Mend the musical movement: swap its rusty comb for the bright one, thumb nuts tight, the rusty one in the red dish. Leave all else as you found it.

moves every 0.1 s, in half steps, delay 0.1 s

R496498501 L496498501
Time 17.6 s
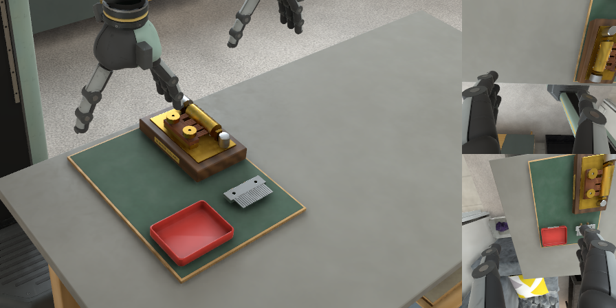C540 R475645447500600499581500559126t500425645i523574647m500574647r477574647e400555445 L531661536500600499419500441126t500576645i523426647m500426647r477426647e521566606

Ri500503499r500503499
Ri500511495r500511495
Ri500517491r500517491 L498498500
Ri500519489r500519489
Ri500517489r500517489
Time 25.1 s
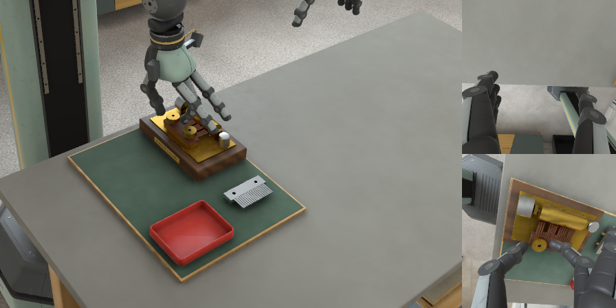C540 R489685497509599495587490451035t500472645i523603629m500525647r477603629e434584455 L565661561500600499419500441126t500576645i523426647m500426647r477426647e555566631

hold
R498498500500496500500t500502500m500498500
R498498499500492500500t500505500m500495500
R498498499500488500500m500495500
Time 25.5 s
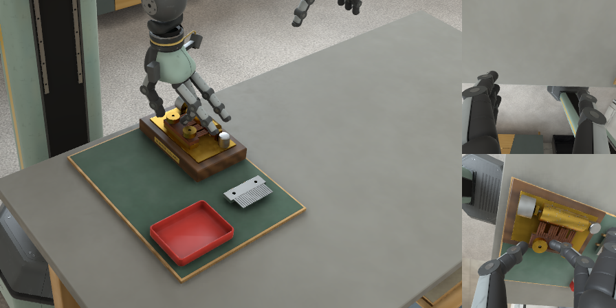C540 R489686497509599495588489453034t500473645i523603629m500524647r477603629e434584455 L565661561500600499419500441126t500576645i523426647m500426647r477426647e555566631

R498498500500486500500t500505500m500495500
R498498500500482500500t500505500m500495500
R498498500500478500500t500505500m500496500
R498500500500464500500t500501500m500498500e496490499
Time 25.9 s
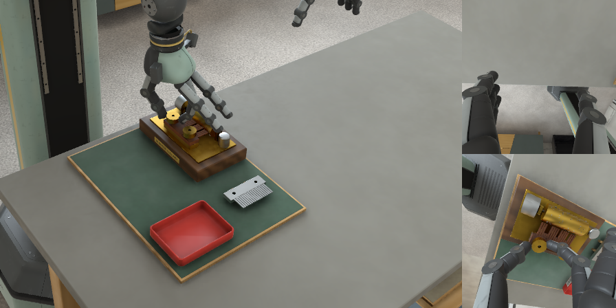C540 R490686497510599496593490464023t500479645i523603629m500519647r477603629e433584455 L565661561500600499419500441126t500576645i523426647m500426647r477426647e555566631

R496500501500448500500t500503499i500498502m500493498r500498502
R496498499500422500500t500507497i500494505m500486494r500494505
R498498499502400500500t500512495m500480491e489484499
R498498499500390502500i500494505m500481492r500494505
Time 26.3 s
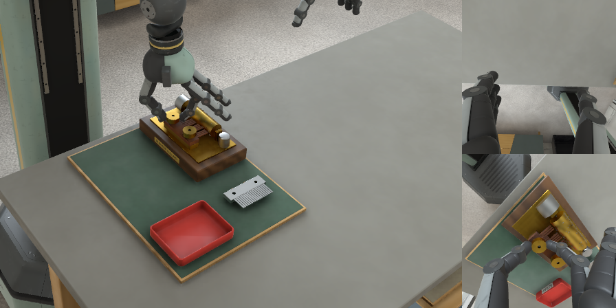C540 R490686497510600501599490511020t500480644i523599632m500518646r477599632e432582454 L565661561500600499419500441126t500576645i523426647m500426647r477426647e555566631

R498496500499388502500t500512496i500494505m500481493r500494505
R498496500499388502500i500494505r500494505e512474515
R498496500498388500500i500493505r500493505
R498496500500386500500
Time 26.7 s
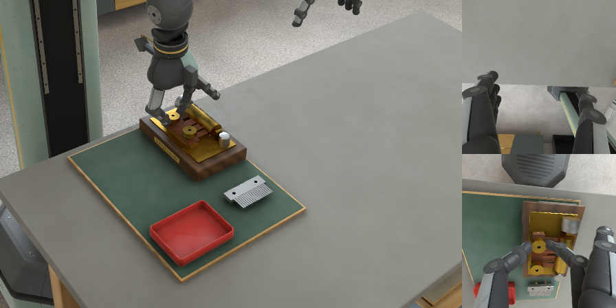C540 R490686497504600506558493581018t500481644i523593637m500517646r477593637e432577456 L565661561500600499419500441126t500576645i523426647m500426647r477426647e555566631

R498496500500388500500e521470528
R498496500496388499500i500497502r500497502
R499496502491386496500
R497496503493388496500e522464538
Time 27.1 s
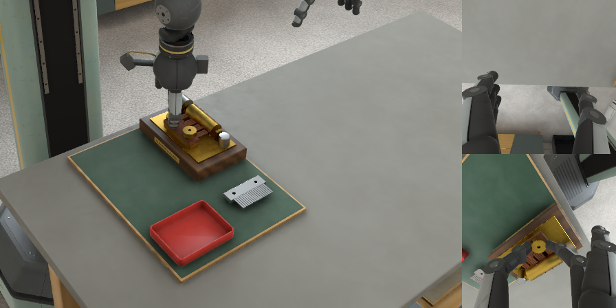C540 R490686497499600505478495597018t500480645i523588640m500517646r477588640e437570462 L565661561500600499419500441126t500576645i523426647m500426647r477426647e555565631

R496496501495388495500
R498496500497388497500
R498496500500388498500e511472528
R498496500501388498500
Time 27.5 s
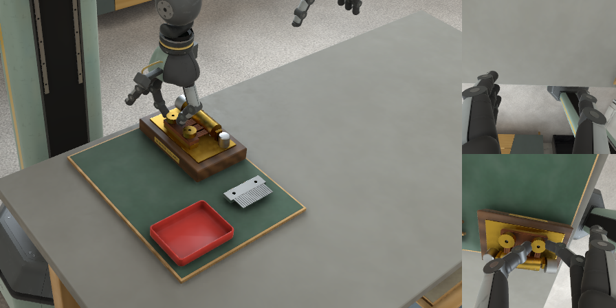C540 R490686497499600500412499548018t500480645i523587641m500516646r477587641e441563469 L565661561500600499419500441126t500576645i523426647m500426647r477426647e555566631

R498496500501388498500
R498496500500388498500e505490513
R498496500500388498500e503496505
R499496502502388500500e502504500
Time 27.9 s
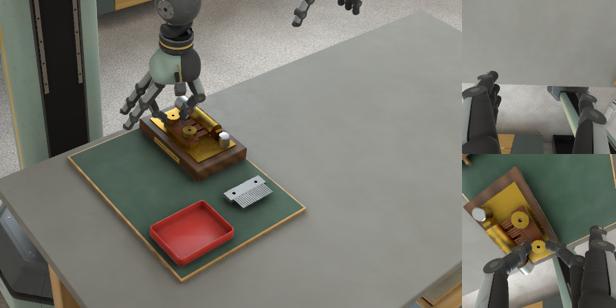C540 R490686497499600499406499466018t500480645i523587641m500516646r477587641e442559473 L565661561500600499419500441126t500576645i523426647m500426647r477426647e555565631

R499496502502390500500e500500502
R496496501501388498500e498500500
R497496503500386498500e500496502
R497496503500386500500e502500501
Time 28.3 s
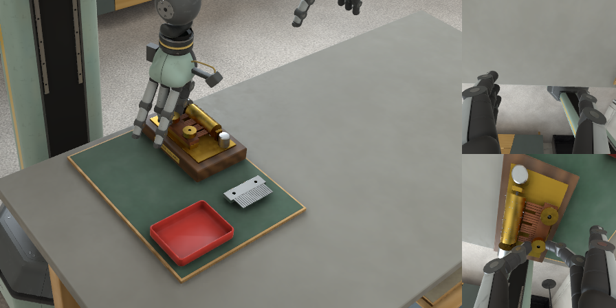C540 R490686497500600499462499408018t500480645i523587641m500516646r477587641e442559474 L565661561500600499419500441126t500576645i523426647m500426647r477426647e555566631

R497496503498388499500
R497496503493388498500
R497494503491396496500
R497494503495436497500
